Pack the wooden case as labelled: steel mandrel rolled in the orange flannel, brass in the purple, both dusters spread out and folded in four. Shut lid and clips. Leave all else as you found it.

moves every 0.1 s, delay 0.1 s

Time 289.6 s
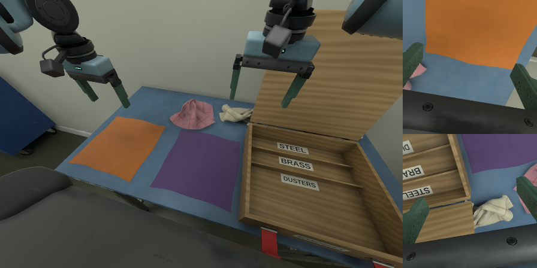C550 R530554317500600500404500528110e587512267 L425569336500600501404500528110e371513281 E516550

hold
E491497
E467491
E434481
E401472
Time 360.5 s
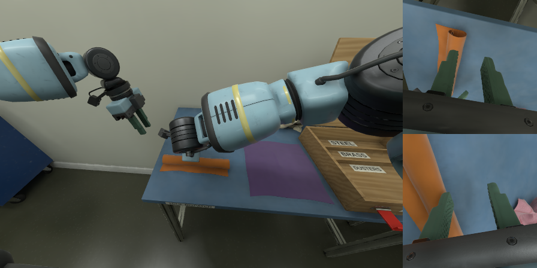C542 R491602338506582557508443582044e553521288 L447581341526596498510500599030e382527285 E505542

R501515514
R501518509501500500500
R501517505
R500513503
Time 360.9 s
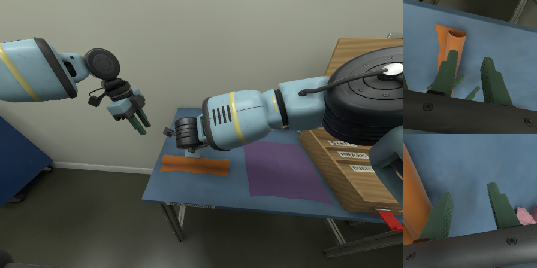C542 R492608345506582557508443582044e552527290 L447581341526596498510500599030e382528285 E505542

R500508499
R500503496
R500500494
R499499492
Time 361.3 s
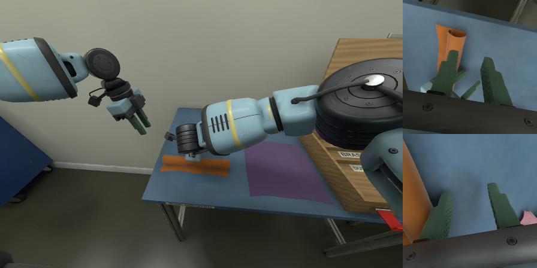C542 R492612344506582557508442581044e551529291 L447581341526596498510500599030e382528284 E505542

R499497490
R499495487
R499494487
R498494487
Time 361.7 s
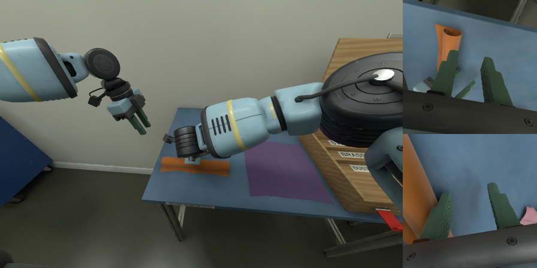C542 R492610340506582557508442581044e552527290 L447581341526596498510500599030e382528284 E505542

R498495487
R498495487e499491497
R499494488
R499494487499500500500
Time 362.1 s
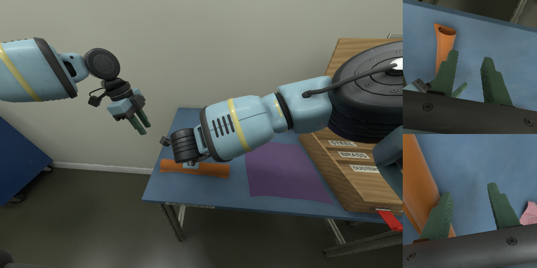C542 R491608335506582557508442581044e552524289 L447581341526596498510500599030e382528284 E505542

R499495487496500501500
R498497486494500501500
R498498488493500501500
R498500488493500500500
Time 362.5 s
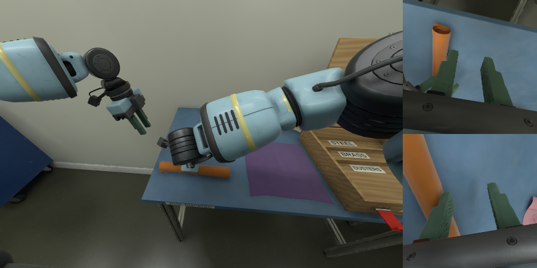C542 R490605329505584554508446584044e553522288 L447581341526596498510500599030e382528284 E505542

R499501488493500500500
R499501489494500501500
R500498493495500501500
R500495497
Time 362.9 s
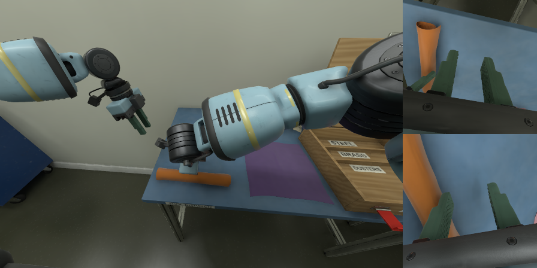C542 R490605324504590544509456589044e555522289 L447581341526596498510500599030e382528284 E505542

R500494500499500500500
R500496500
R500498500
R500499500
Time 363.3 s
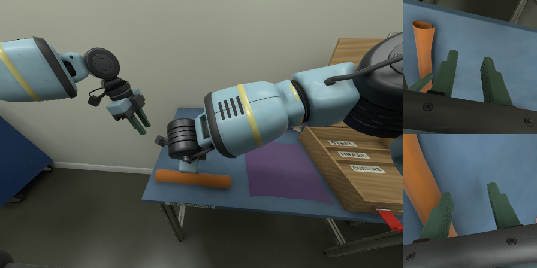C542 R490603323504590543509457590044e556521288 L447581341526596498510500599030e382528284 E505542

R500499500499500500500
hold
hold
R499501494
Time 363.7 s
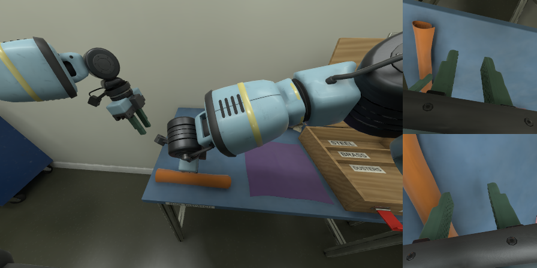C542 R490603323504591542509458590044e556521288 L447581341526596498510500599030e382528284 E505542

R499501488499500500503
R498501481498500500500e497495498
R497501477e497492497
R497502476497500500500
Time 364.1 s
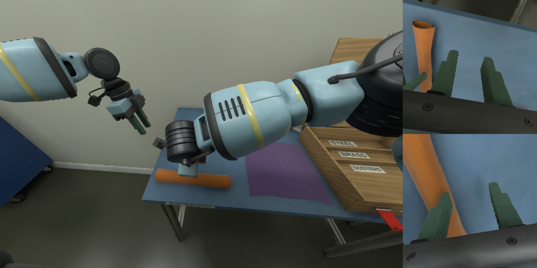C542 R489603318504591540509459591047e555520288 L447581341526596498510500599030e382528284 E505542

R497502478497500500503
R498503485497500501500
R499504492497500501500
R500506496498500500500
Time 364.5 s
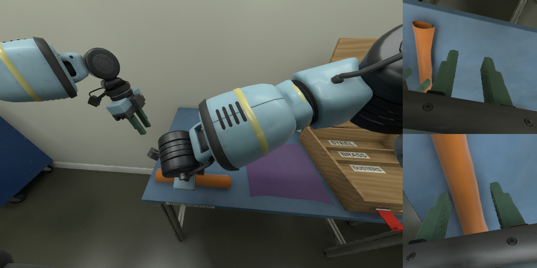C542 R488604310504593537509463592050e554519288 L447581341526596498510500599030e382528284 E505542

R500508499
R500511502
R501513504
R501513505
